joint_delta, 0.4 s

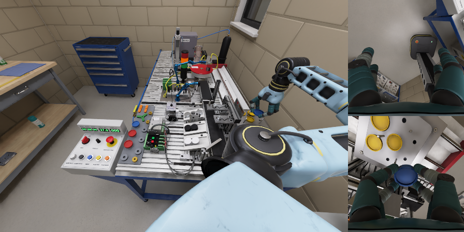R joints 83 140 -83 99 -85 92 -21, 94 -651 174, 0 0 -100, -94 33 0, 25, tips 19 -20 131, 19 21 131, -19 20 130, -19 -21 131. L joints 117 73 -89 116 -70 110 -43, 378 300 305, 0 0 -100, 0 -100 0, 112, tips 19 66 131, 19 -66 131, -19 -66 131, -19 66 131. Torso joints 751. Base. Head -46 46. Camera 107 -59 573, 49 -50 -72, -72 -70 0

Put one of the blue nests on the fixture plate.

R535493364501452391502485t499511497i502481493m502483494r502518494 L482498524498499508502500 T498 B500500500
